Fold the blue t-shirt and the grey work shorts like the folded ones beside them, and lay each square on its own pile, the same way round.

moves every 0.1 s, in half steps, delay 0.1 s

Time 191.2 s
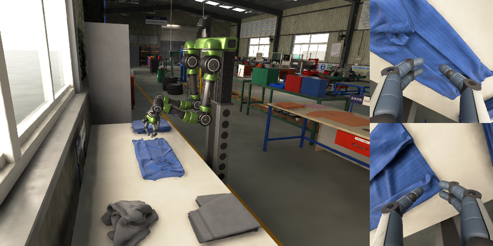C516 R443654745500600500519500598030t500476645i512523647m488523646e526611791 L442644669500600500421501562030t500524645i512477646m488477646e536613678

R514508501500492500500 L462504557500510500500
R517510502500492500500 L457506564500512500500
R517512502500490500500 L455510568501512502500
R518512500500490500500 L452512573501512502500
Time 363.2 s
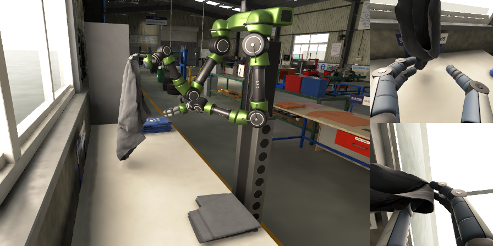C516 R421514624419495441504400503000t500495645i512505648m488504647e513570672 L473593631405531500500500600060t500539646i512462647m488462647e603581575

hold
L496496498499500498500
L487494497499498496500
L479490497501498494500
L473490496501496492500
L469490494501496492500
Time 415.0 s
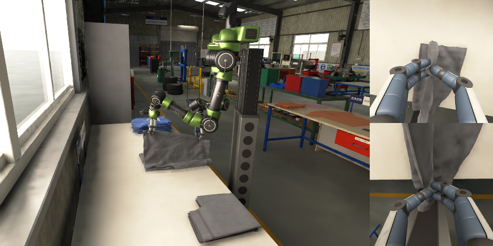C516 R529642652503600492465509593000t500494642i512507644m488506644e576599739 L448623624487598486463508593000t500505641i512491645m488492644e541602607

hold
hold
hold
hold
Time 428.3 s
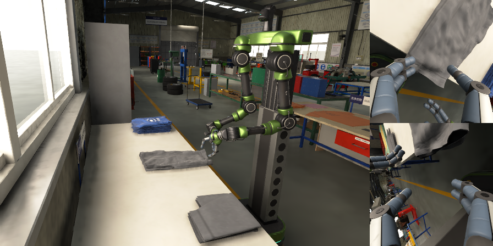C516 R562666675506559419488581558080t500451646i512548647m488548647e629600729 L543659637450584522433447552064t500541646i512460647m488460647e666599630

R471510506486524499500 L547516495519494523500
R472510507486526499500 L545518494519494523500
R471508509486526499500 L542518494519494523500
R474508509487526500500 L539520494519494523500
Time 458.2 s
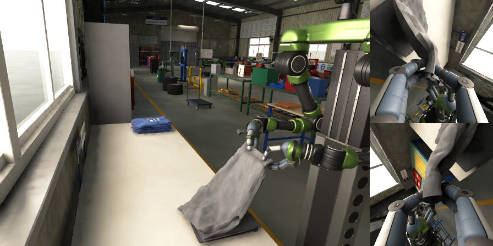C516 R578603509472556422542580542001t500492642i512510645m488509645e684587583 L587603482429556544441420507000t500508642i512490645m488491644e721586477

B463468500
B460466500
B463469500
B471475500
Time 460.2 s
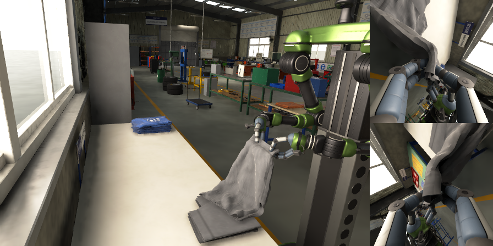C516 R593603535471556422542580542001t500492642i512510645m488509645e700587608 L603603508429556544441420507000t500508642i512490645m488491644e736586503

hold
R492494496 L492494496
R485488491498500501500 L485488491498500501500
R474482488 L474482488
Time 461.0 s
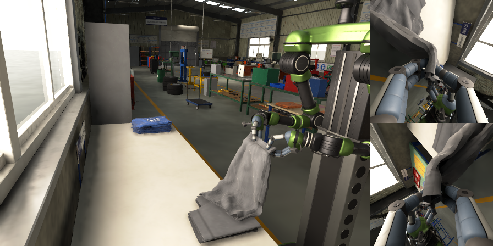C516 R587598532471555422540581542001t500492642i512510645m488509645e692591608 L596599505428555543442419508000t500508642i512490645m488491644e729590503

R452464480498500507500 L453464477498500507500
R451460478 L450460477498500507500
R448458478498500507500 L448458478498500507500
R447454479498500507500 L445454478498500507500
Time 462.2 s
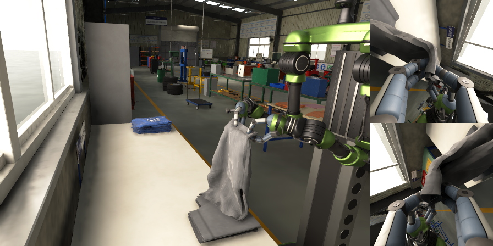C516 R560577522465549420532587539001t500491642i512510645m488509645e659602598 L570577495423549541451414511000t500508642i512490645m488492644e695602494

R453442490 L453444490499500506500
R457444492 L457444492
R462444495 L462444492
R466446497 L465446495
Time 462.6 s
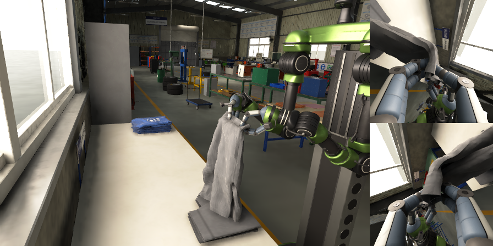C516 R553568520465547419530587538001t500491642i512510645m488509645e648603594 L562568493422547541453413511000t500508642i512490645m488492644e684603490

R469448500 L469448497
R472450500 L473452499
R476454502 L477454501
R481458502 L483458501
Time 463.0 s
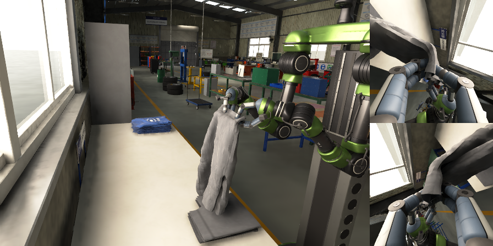C516 R548562520464547419530587538001t500491642i512510645m488509645e640603592 L557562493422547541453413511000t500508642i512490645m488492644e676603488

R484464503 L486464501
R491474502 L493476501
L497486500
hold
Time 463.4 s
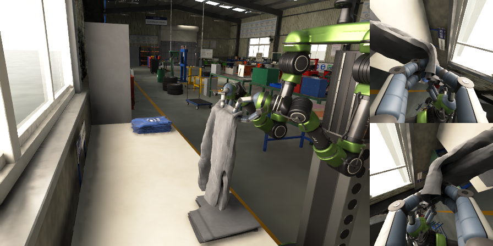C516 R545557520464547419530587538001t500491642i512510645m488509645e633602590 L555557493422547541453413511000t500508642i512490645m488492644e669602486

hold
hold
hold
B503502500
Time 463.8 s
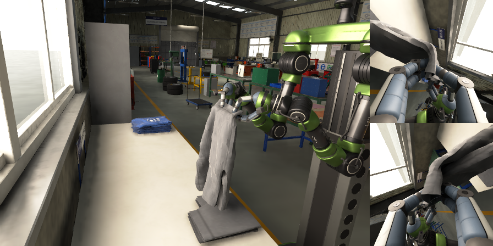C516 R545556520464547419530587538001t500491642i512510645m488509645e633602590 L555556493422547541453412511000t500508642i512490645m488492644e669602486

B512508501
B525517502
B537524503
B542528503
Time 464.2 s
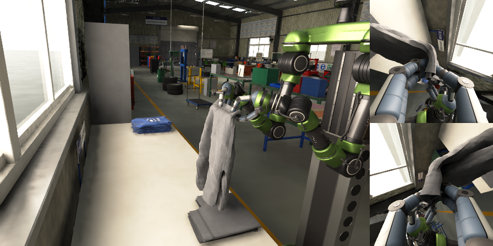C516 R540556513464547419529588538001t500491642i512510645m488509645e626602581 L549555485422547540453412511000t500508642i512490645m488492644e662602477

B541527503
B533522503
L510494510498500501500 B520513502
hold
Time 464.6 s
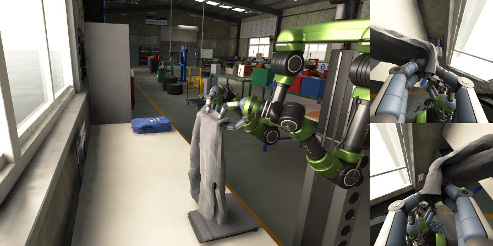C516 R526558494466548419530587539001t500491642i512510645m488509645e616602568 L536558466422547541452413510000t500508642i512490645m488492644e653602465

hold
L511492517
hold
L490504488
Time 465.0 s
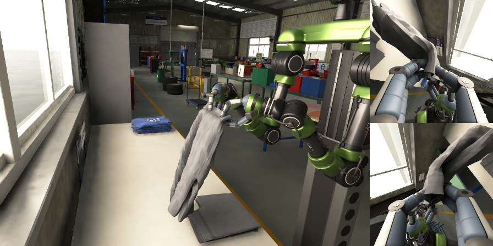C516 R530556498465547419529588538001t500491642i512510645m488509645e616602567 L540556471421547540453412511000t500508642i512490645m488492644e653602464

hold
hold
hold
hold
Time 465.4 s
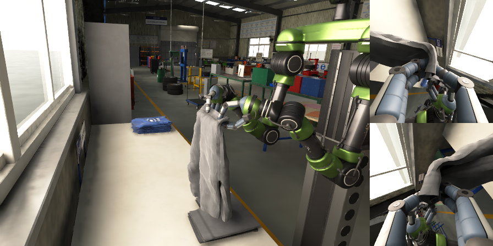C516 R527557495465548419530587539001t500491642i512510645m488509645e615602567 L537557468421547540453413511000t500508642i512490645m488492644e652602463

hold
hold
hold
hold
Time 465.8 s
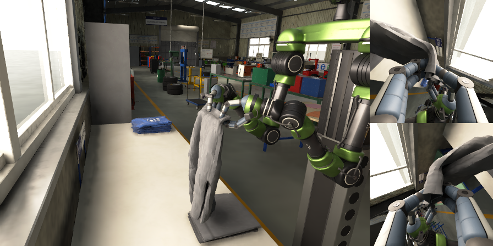C516 R528556496465547419530587538001t500491642i512510645m488509645e615602567 L538556469421547540453412511000t500508642i512490645m488492644e653602463

hold
hold
hold
hold
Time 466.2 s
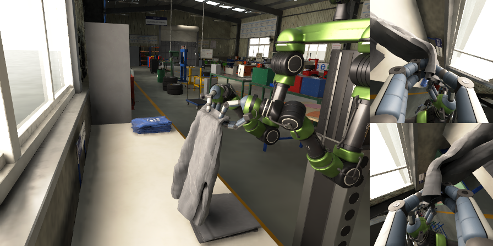C516 R528556496465547419530587538001t500491642i512510645m488509645e615602567 L538556469421547540453412511000t500508642i512490645m488492644e653602463

hold
hold
hold
R503498500
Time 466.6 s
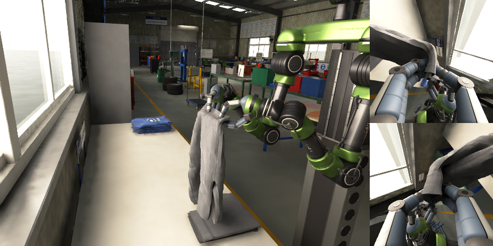C516 R528556496465547419530587538001t500491642i512510645m488509645e615602567 L538556469421547540453412511000t500508642i512490645m488492644e653602463

hold
hold
hold
hold
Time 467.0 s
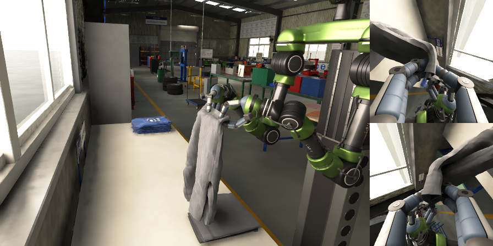C516 R528556496465547419530587538001t500491642i512510645m488509645e615602567 L538556469421547540453412511000t500508642i512490645m488492644e653602463

hold
hold
hold
hold
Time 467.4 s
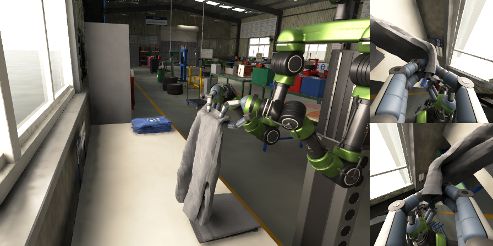C516 R528556496465547419530587538001t500491642i512510645m488509645e615602567 L538556469421547540453412511000t500508642i512490645m488492644e653602463

hold
hold
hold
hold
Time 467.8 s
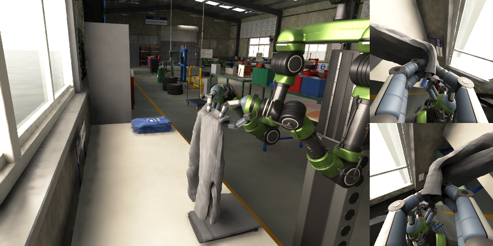C516 R528556496465547419530587538001t500491642i512510645m488509645e615602567 L538556469421547540453412511000t500508642i512490645m488492644e653602463

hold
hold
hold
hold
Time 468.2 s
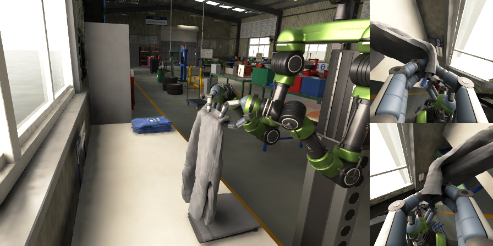C516 R528556496465547419530587538001t500491642i512510645m488509645e615602567 L538556469421547540453412511000t500508642i512490645m488492644e653602463

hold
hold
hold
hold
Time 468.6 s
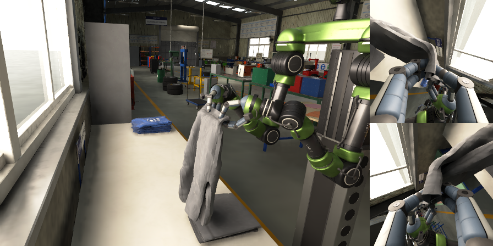C516 R528556496465547419530587538001t500491642i512510645m488509645e615602567 L538556469421547540453412511000t500508642i512490645m488492644e653602463

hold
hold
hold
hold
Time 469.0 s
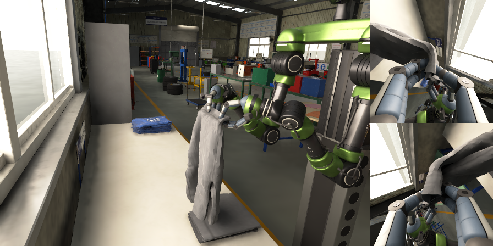C516 R528556496465547419530587538001t500491642i512510645m488509645e615602567 L538556469421547540453412511000t500508642i512490645m488492644e653602463

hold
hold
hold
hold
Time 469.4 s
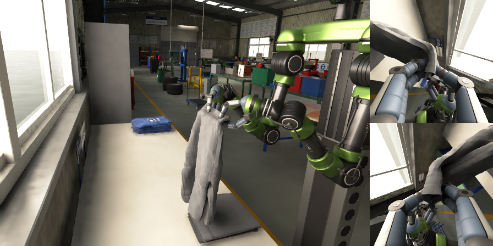C516 R528556496465547419530587538001t500491642i512510645m488509645e615602567 L538556469421547540453412511000t500508642i512490645m488492644e653602463

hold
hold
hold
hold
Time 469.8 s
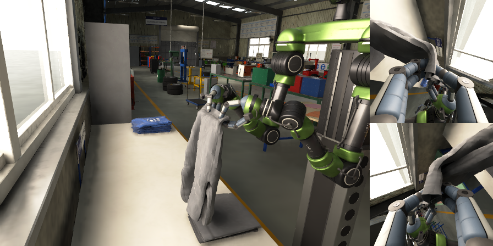C516 R528556496465547419530587538001t500491642i512510645m488509645e615602567 L538556469421547540453412511000t500508642i512490645m488492644e653602463

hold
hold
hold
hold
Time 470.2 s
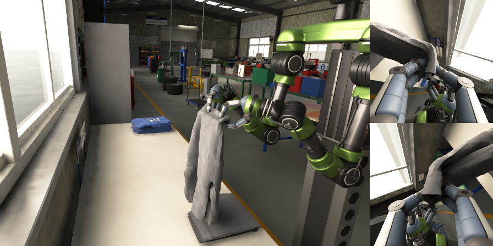C516 R528556496465547419530587538001t500491642i512510645m488509645e615602567 L538556469421547540453412511000t500508642i512490645m488492644e653602463

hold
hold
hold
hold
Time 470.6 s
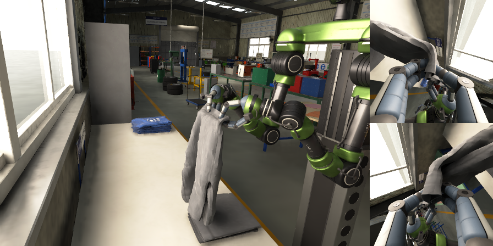C516 R528556496465547419530587538001t500491642i512510645m488509645e615602567 L538556469421547540453412511000t500508642i512490645m488492644e653602463

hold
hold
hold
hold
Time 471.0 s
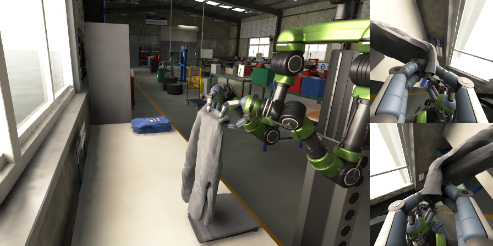C516 R528556496465547419530587538001t500491642i512510645m488509645e615602567 L538556469421547540453412511000t500508642i512490645m488492644e653602463

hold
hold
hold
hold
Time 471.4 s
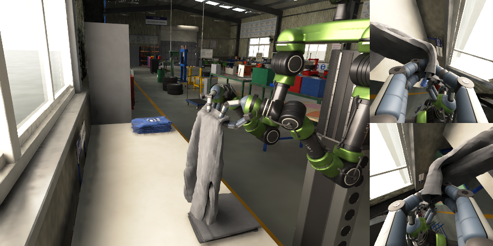C516 R528556496465547419530587538001t500491642i512510645m488509645e615602567 L538556469421547540453412511000t500508642i512490645m488492644e653602463

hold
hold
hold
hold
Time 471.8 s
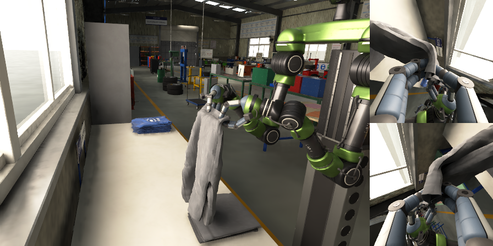C516 R528556496465547419530587538001t500491642i512510645m488509645e615602567 L538556469421547540453412511000t500508642i512490645m488492644e653602463

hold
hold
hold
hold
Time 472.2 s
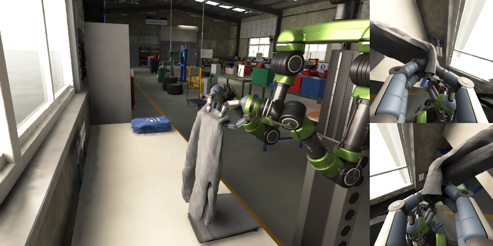C516 R528556496465547419530587538001t500491642i512510645m488509645e615602567 L538556469421547540453412511000t500508642i512490645m488492644e653602463

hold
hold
R503504503500502500500 L503504503500502500500
R504508505 L503508503
R502514506 L502514506
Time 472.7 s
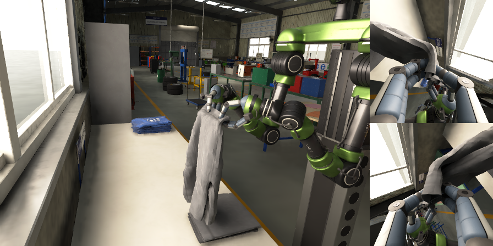C516 R528557496465547419530587538001t500491642i512510645m488509645e616602567 L538557469422547540453413511000t500508642i512490645m488492644e653602463

R504516507498502501500 L502516506
R504518507 L504518507
R505520509 L505520506
R506520508 L508522506
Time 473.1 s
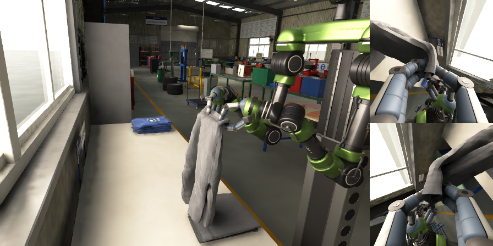C516 R528560497464547419530588538001t500491642i512510645m488509645e619602568 L538559470422547541453413511000t500508642i512490645m488492644e655602464

R508522509 L509522508
R512520508 L513522510
R517522512 L519522510
R523522512 L523522509
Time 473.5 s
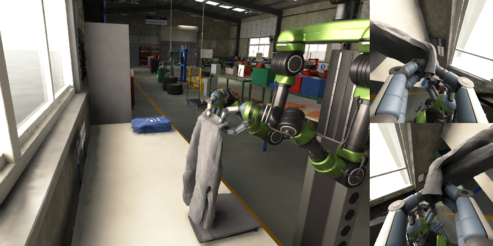C516 R529563498464547419530588537001t500491642i512510645m488509645e622603569 L539563471422547541453413511000t500508642i512490645m488492644e658603465

R527522514 L527522511
R530522514 L530522511
R531522513 L531522513
R531522513 L533524512
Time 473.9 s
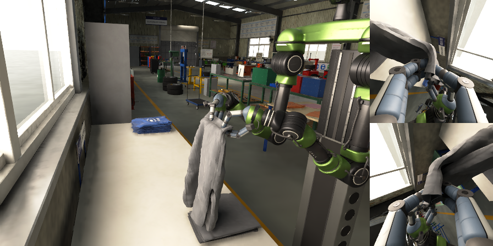C516 R532567500464547419530588538001t500491642i512510645m488509645e628603571 L542567473422547541453413511000t500508642i512490645m488492644e664603467

R531522513 L533524512
R533524512 L532524510500502500500
R533524512 L532524510
R533524512502500499500 L533524509
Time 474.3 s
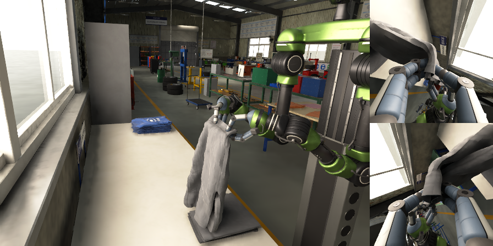C516 R538571502464547419530588537001t500491642i512510645m488509645e637603573 L547571475422547541453413511000t500508642i512490645m488492644e673603469

R535524510 L535524510
R535524510 L535524510502500499500
R535524510 L536524509
R536524512502500499500 L536526509
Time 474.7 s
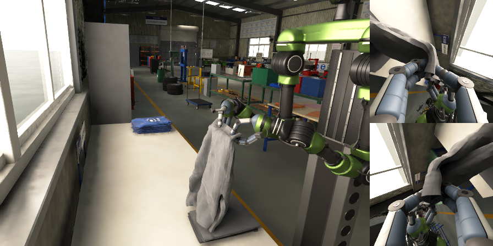C516 R542575503464548420531587538001t500491642i512510645m488509645e642602575 L552575476422548541453413511000t500508642i512490645m488492644e678602470

R536524512 L536526509500500497500
R537524511500500497500 L536524509
R536524509 L536524509
R536522509 L536522509
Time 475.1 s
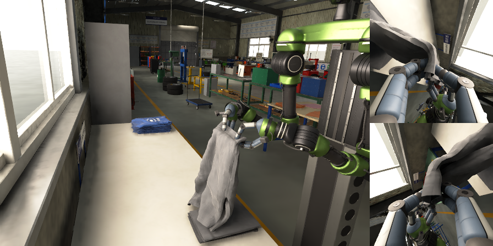C516 R548579505465548420532587538001t500491642i512510645m488509645e651601577 L558580478423548541451413511000t500508642i512490645m488492644e687601473

R535522510502500499500 L536522509502500499500
R535522510 L536522509500500497500
R535522510500500497500 L536522509
R535522510 L533520509500500497500
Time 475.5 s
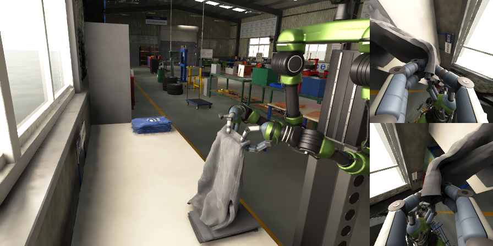C516 R553583506465549420532586539001t500491642i512510645m488509645e656599579 L562583479423549541451414511000t500508642i512490645m488492644e693599474

R533520509500500497500 L533520509
R533518509 L532520507
R532518507 L532518507502500499500
R530518509502498499500 L531518506
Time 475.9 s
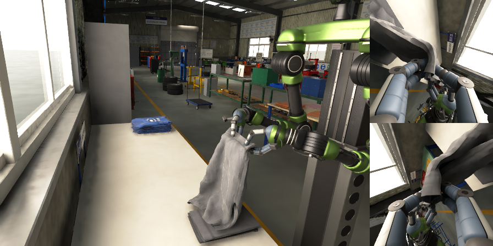C516 R558587508466550420533586539001t500491642i512510645m488509645e665596581 L568587480424550541450414510000t500508642i512490645m488492644e701596476

R529516507 L529516504
R526516507 L528516506500500497500
R526514507500500497500 L527514504
R525514505 L525514505
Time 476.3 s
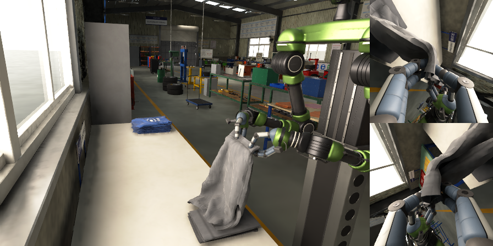C516 R563589509467550420534585540001t500491642i512510645m488509645e669594582 L573590481424550542449415510000t500508642i512490645m488492644e706594478

R524512507 L524514504
R522512505 L522512505502500499500
R519510505 L521510503
R517510504 L518510503
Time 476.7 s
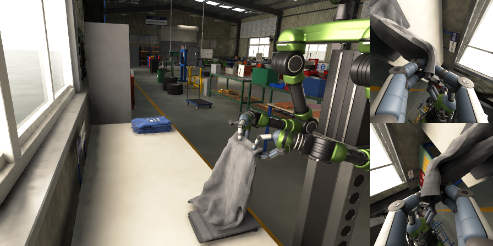C516 R566591509467551420535585540001t500491642i512510645m488509645e673592583 L576592482425551542448415510000t500508642i512490645m488492644e709592479

R515508503502500499500 L515508503
R511506504 L511506501
R507502502
hold
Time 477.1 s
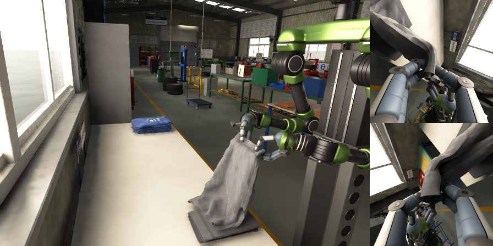C516 R569593510467551421535585540001t500491642i512510645m488509645e675591584 L578593483425551542448415509000t500508642i512490645m488492644e712591480

hold
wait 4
R501500502 L503500500
R505500503498500501500 L506500501
R511502504 L511502501
